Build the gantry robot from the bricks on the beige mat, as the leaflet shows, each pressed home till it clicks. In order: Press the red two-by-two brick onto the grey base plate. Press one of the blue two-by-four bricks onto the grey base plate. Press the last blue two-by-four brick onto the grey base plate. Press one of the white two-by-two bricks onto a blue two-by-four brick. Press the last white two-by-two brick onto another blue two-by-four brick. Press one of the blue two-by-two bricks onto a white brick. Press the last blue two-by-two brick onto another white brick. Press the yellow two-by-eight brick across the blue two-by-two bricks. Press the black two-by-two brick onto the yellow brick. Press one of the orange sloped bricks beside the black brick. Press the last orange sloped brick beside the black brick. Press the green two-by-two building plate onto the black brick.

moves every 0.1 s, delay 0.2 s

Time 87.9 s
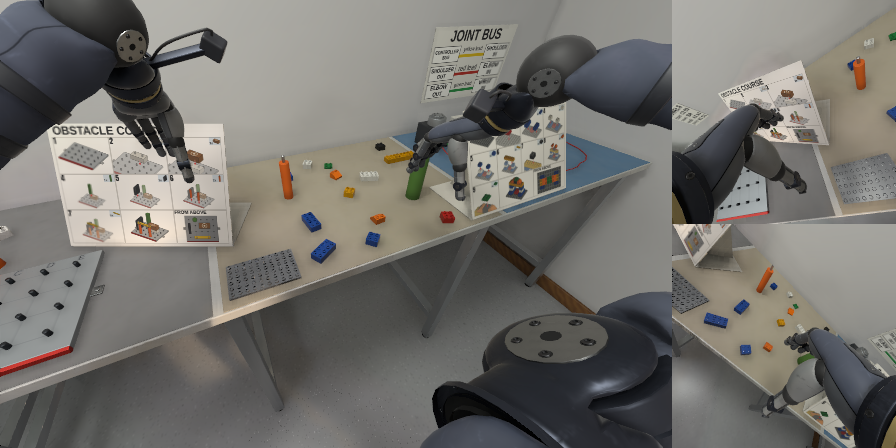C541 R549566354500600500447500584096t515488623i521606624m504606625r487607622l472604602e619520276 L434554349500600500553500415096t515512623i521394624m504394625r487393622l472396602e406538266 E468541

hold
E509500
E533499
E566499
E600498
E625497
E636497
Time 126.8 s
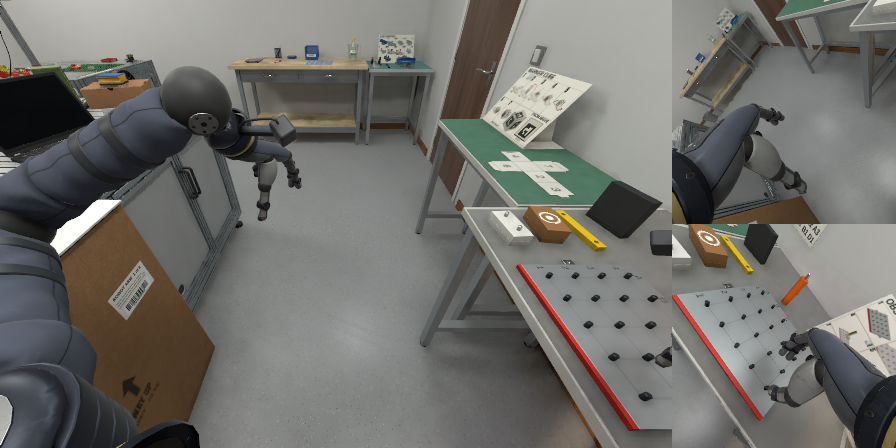C540 R623594288500600500591500541050t515514624i523579625m506579625r490540566l478539560e638549206 L474571350500600500462500407096t515512623i523394624m506394625r490460567l479461560e393556310 E522540

B571500500
B570500500
B567500500
B564500500
B559500500
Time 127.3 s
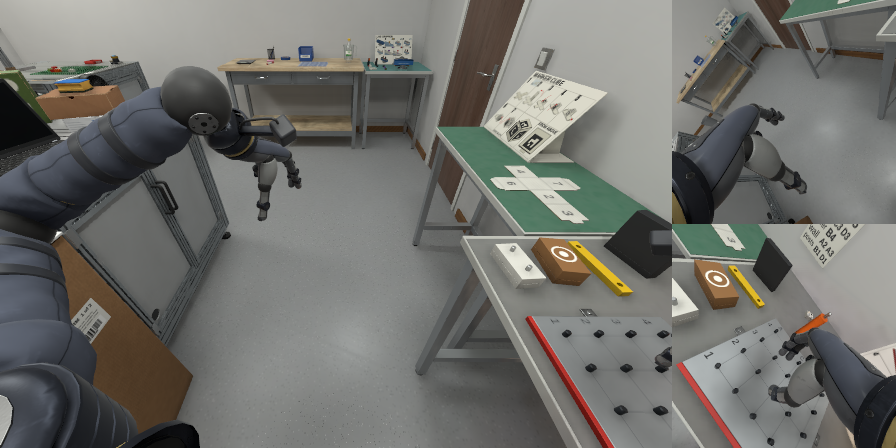C540 R623594288500600500591500541050t515514624i523579625m506579625r490540566l478539560e638549205 L474571350500600500462500407096t515512623i523394624m506394625r490460567l479461560e393556310 E522540

B552500500
B545500500
B537500500
R499499498 B529500500
B519500500
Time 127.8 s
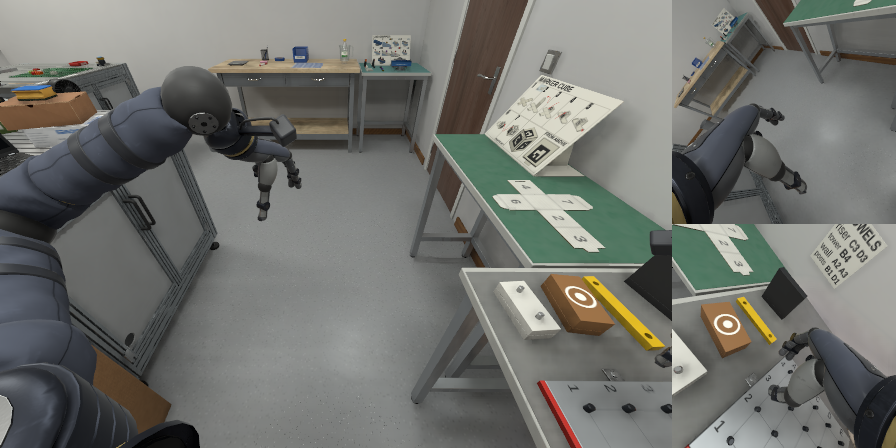C540 R623594288500600500591500541050t515514624i523579625m506579625r490540566l478539560e638549205 L474571350500600500462500407096t515512623i523394624m506394625r490460567l479461560e393556309 E522540

B509500500
B502500507
B500500522
R499499500 B500500538
L498501502 B500500543
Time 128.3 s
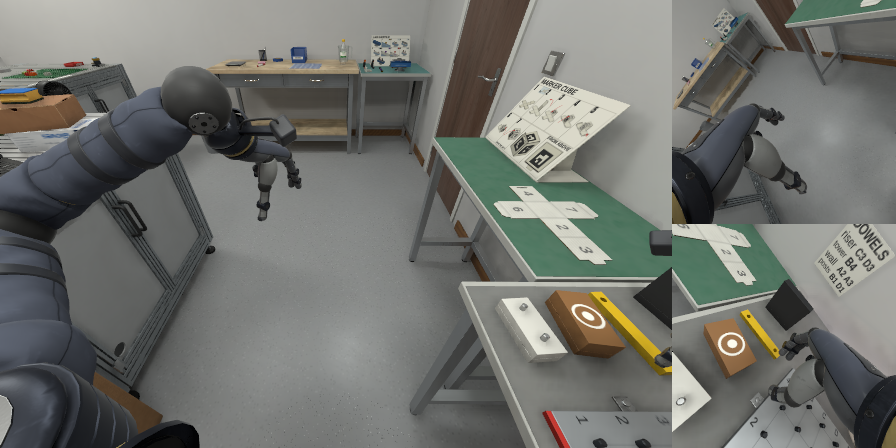C540 R623594288500600500591500541050t515514624i523579625m506579625r490540566l478539560e638549205 L474571350500600500462500407096t515512623i523394624m506394625r490460567l479461560e393556310 E522540

B500500535
B500500517
R501500497 L503499498
L503499498
hold
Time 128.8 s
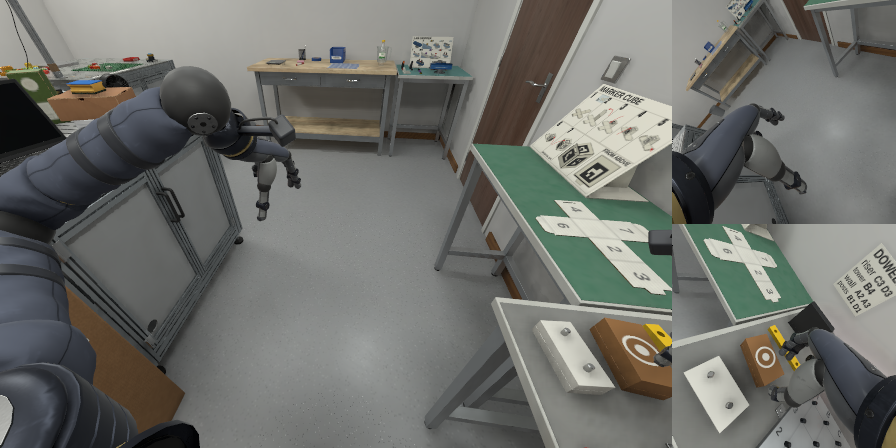C540 R623594288500600500591500541050t515514624i523579625m506579625r490540566l478539560e639549206 L474571350500600500462500407096t515512623i523394624m506394625r490460567l479461560e394556309 E522540

L499500501
hold
hold
hold
E498500
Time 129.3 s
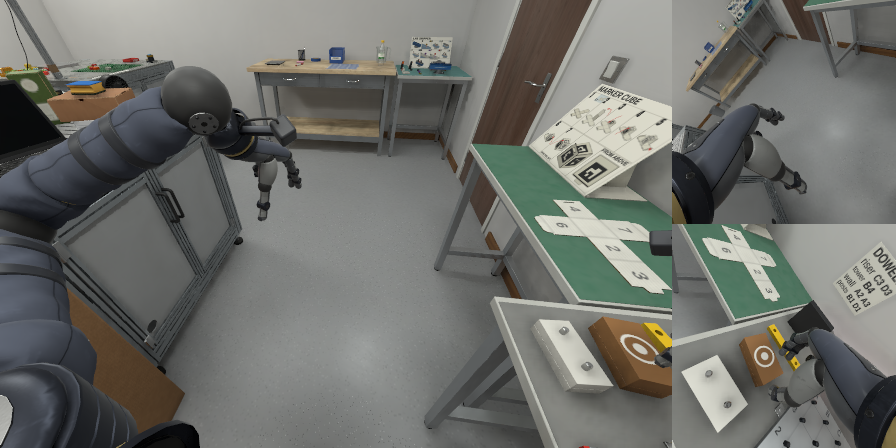C540 R623594288500600500591500541050t515514624i523579625m506579625r490540566l478539560e638549206 L474571350500600500462500407096t515512623i523394624m506394625r490460567l479461560e393556310 E522540

E485498
E460496
E428492
E396488
E370485
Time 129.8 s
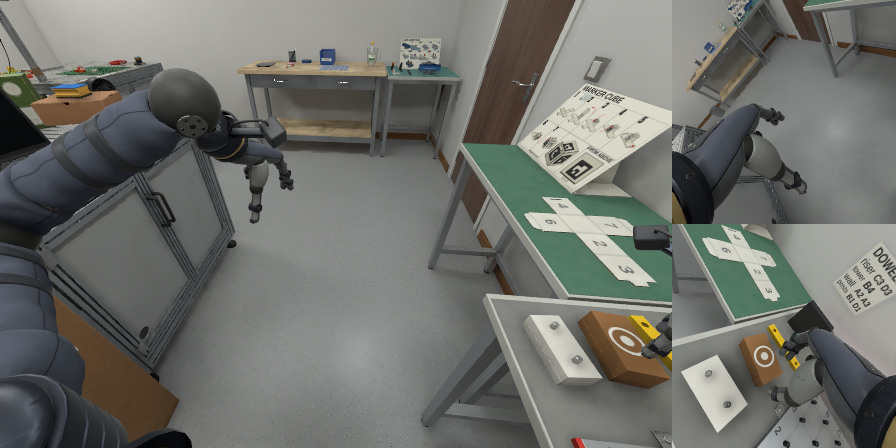C540 R620594294500600500589500546050t515514624i523579625m506579625r490540566l478539560e639549213 L468571348500600500468500405096t515512623i523394624m506394625r490460567l479461560e389556304 E519540

E352483
E344482
E346483
E359484
E382487
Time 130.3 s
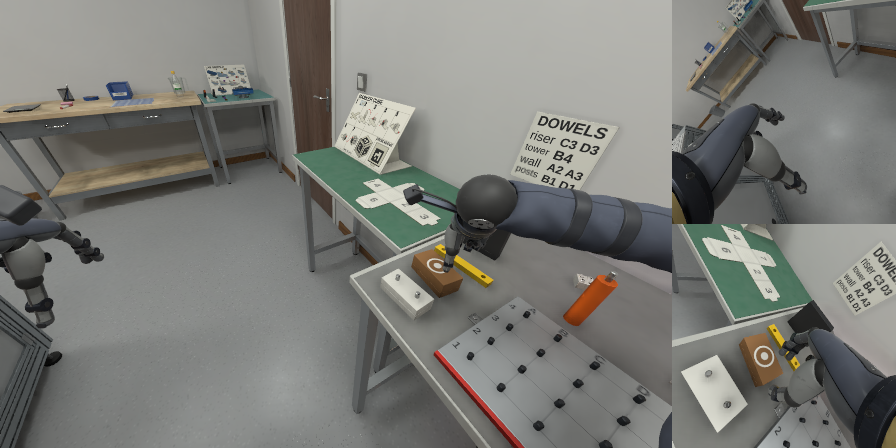C535 R552596352500600500541500591050t515514624i523579625m506579625r490540566l478539560e617551300 L399573300500600500533500406096t515512623i523394624m506394625r490460567l479461560e365558217 E481535

E413490
E448494
hold
hold
hold
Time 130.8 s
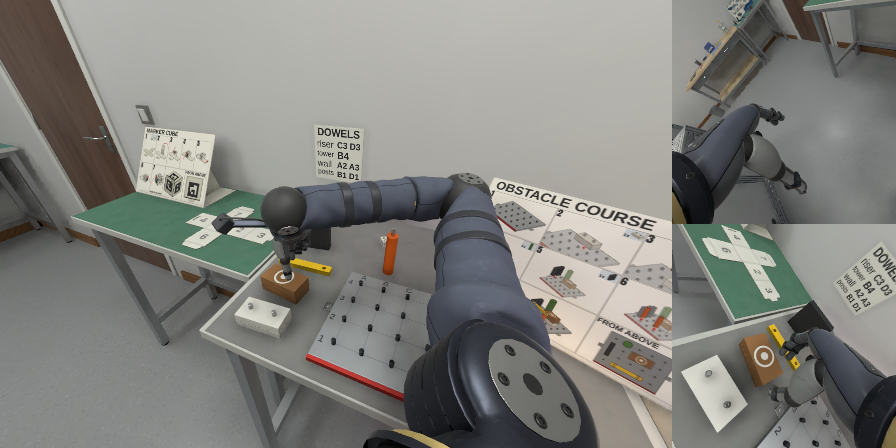C531 R472598358500600500483500598050t515514624i523579625m506579625r490540566l478539560e555553352 L375575229500600500581500441096t515512623i523394624m506394625r490460567l479461560e393559140 E446531

hold
hold
hold
R505497505
R512494512
R522489523
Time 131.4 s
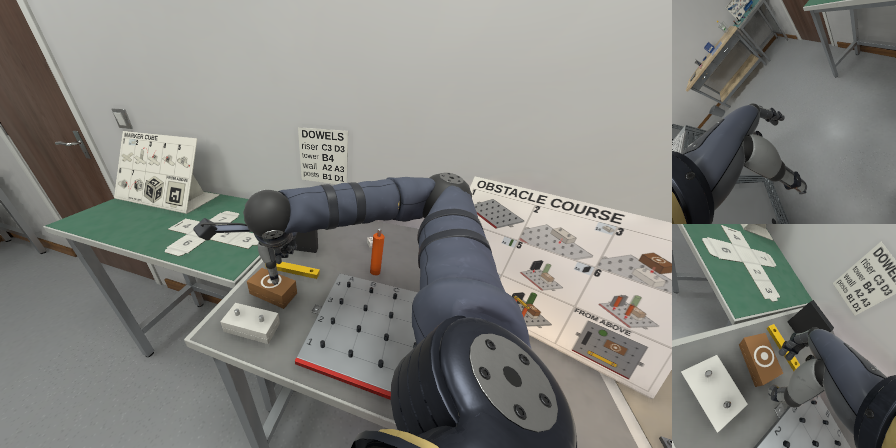C531 R467598357500600500479500598050t515514624i523579625m506579625r490540566l478539560e551553353 L375575225500600500582500443096t515512623i523394624m506394625r490460567l479461560e396560137 E444531

R532484532
R539481540
R542480543
R544483545500499500500
R544489546
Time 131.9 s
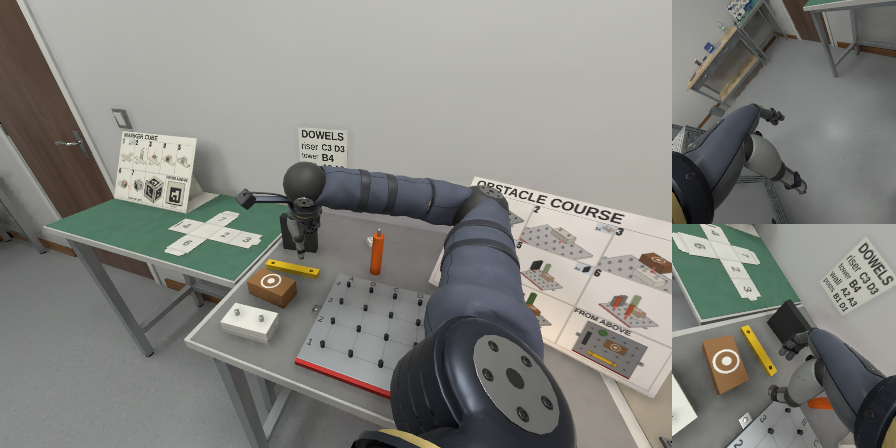C531 R482590373500600500480500598050t515514624i523579625m506579625r490540566l478539560e565557348 L375575225500600500582500443096t515512623i523394624m506394625r490460567l479461560e396560137 E444531

R545499547
R545509547e521512483
R543520545e519511485
R541528543e515510487
R539534541e512508489
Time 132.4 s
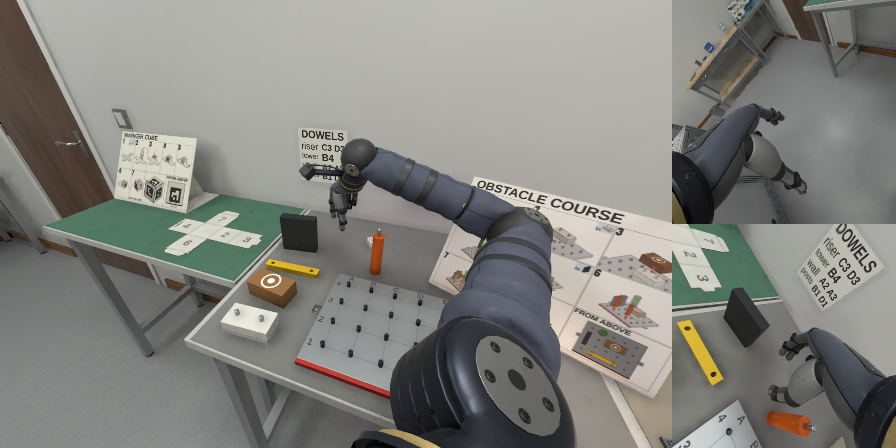C531 R506589397500600499479501598050t515514624i523579625m506579625r490540566l478539560e580563339 L375575225500600500582500443096t515512623i523394624m506394625r490460567l479461560e396559137 E444531

R537534539501500500500
R532531534
R527526528
R518518519
R510511512
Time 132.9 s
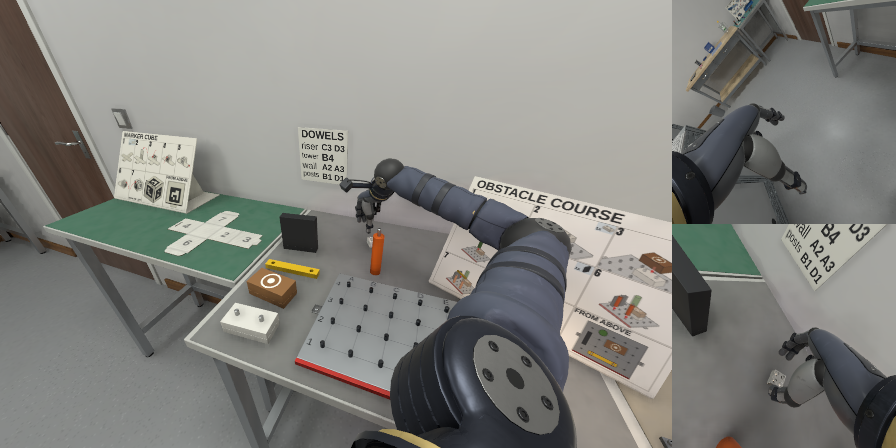C531 R525605417500600499478501598050t515514624i523579625m506579625r490540566l478539560e585566335 L375575225500600500582500443096t515512623i523394624m506394625r490460567l479461560e396559137 E444531

R504505505
hold
hold
hold
hold
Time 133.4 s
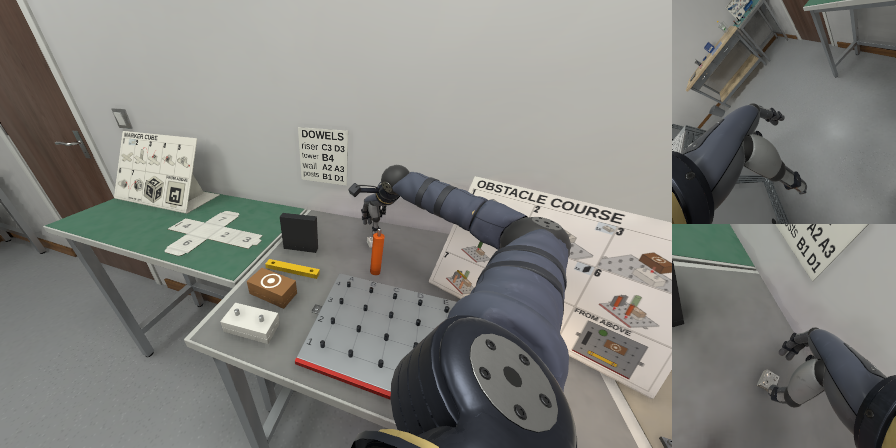C531 R529610422500600500478500598050t515514624i523579625m506579625r490540566l478539560e585566335 L375575225500600500582500443096t515512623i523394624m506394625r490460567l479461560e396559137 E444531

R503503499
R506507497
R507515496
R505521497t500505500i500496500m500496500
R503522499t500506500i500498500m500497499
R501519500t501518498i500492499m500492498r500500498l501500498
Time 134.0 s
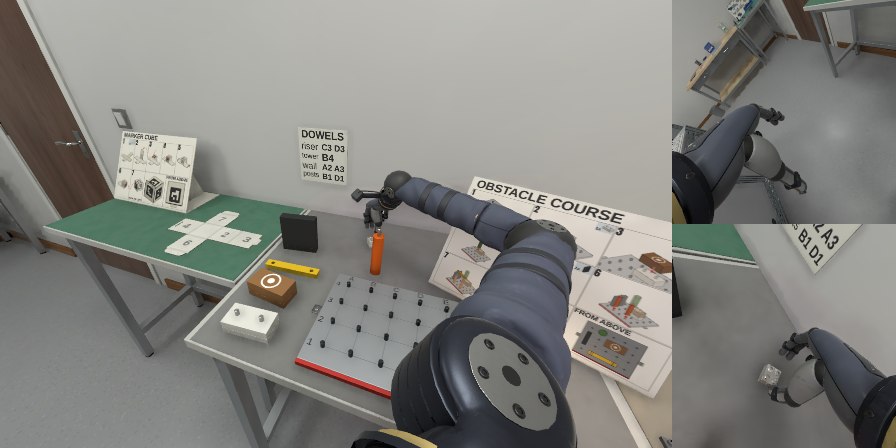C531 R532614421500600500478500598050t515514624i523579625m506579625r490540566l478539560e586566334 L375575225500600500582500443096t515512623i523394624m506394625r490460567l479461560e396559137 E444531

R500513500t500503500i500498500m500498500r500499500l501500500
R500507499t501513498i500492499m500492499r500500498l500500499
R500503499t499492501i500502501m500502501r500500501l500500501e501504498
hold
Rt499490501m500504501
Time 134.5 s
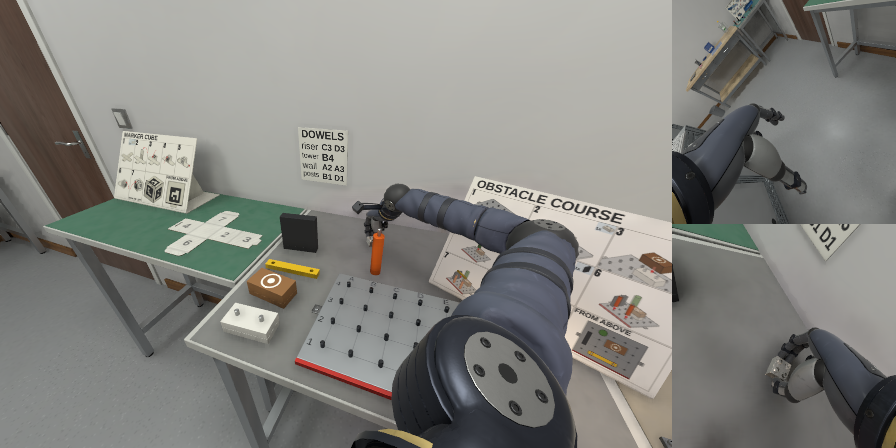C531 R532621421500600500478500598029t516527623i524572625m506571624r490540565l479539559e587566333 L375575225500600500582500443096t515512623i523394624m506394625r490460567l479461560e396559137 E444531

Rt500503500i500496500m500496500
Rt500505500i500494500
Ri500494500m500495500
Rt500504500i500494500m500495500
Rt500504500i500494500m500495500
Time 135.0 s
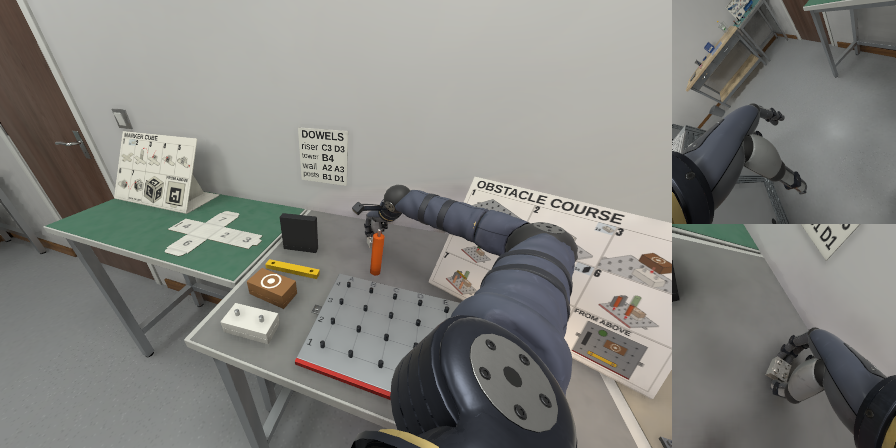C531 R532622421500600500478500598032t515523624i523570626m506570625r490540566l479539559e587567333 L375575225500600500582500443096t515512623i523394624m506394625r490460567l479461560e396560137 E444531

Rt500499500i500499500m500495500
Rt501513497i499493498m500495498r500500499l500500499
Rt503528491i498487495m499489495r500500497l500500497
Rt504539484i498482493m499485492
Rt504537485r500500497
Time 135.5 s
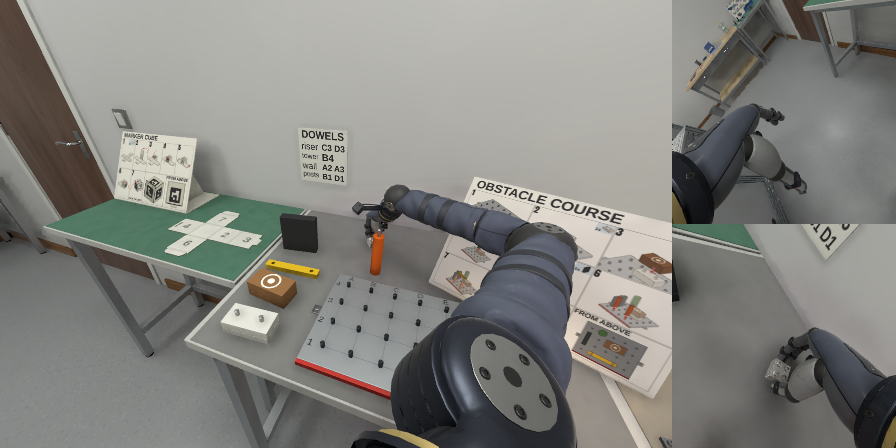C531 R532622421500600500478500598027t515524624i523566626m506566625r490540565l479539559e587567333 L375575225500600500582500443096t515512623i523394624m506394625r490460567l479461560e396560137 E444531

Rt504537485i498481494m499483493r500500497l501501498
Rl501501498
Rr500500497l501501498
R500499500r500500497l500500498
R500493500
